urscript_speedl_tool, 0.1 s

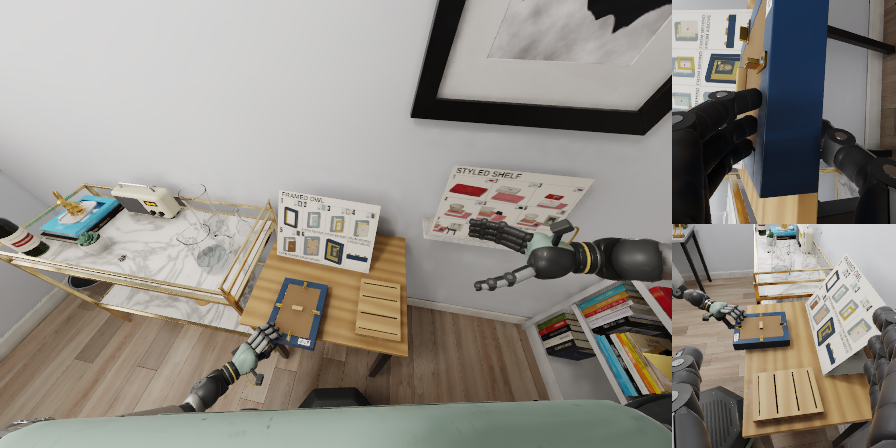R 315 415 278, -90 34 28, 27 -7 96, 126, tips 0 -75 145, 23 74 147, 0 74 147, -23 74 147. L -210 845 226, 65 28 70, -6 94 -32, 39, tips 0 29 144, 23 -24 145, 0 -27 146, -23 -32 146. Base. Camera 843, 0 75 66, 100 0 0

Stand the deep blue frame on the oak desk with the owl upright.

speedl(in_tool([0.000, 0.000, 0.000, 0.00, 0.00, 0.00]), a=5) # right
rq_move(0) # right
set_thumb([0.000, 0.000, 0.000]) # right
set_index([0.000, 0.000, 0.000]) # right
set_middle([0.000, 0.000, 0.000]) # right
set_ring([0.000, 0.000, 0.000]) # right
speedl(in_tool([-0.004, -0.011, 0.001, -0.07, 0.00, -0.06]), a=5) # left
rq_move(207) # left
set_thumb([0.000, 0.000, 0.000]) # left
set_index([0.000, 0.000, 0.000]) # left
set_middle([0.000, 0.000, 0.000]) # left
set_ring([0.000, 0.000, 0.000]) # left
set_base([0.000, 0.000, 0.00])
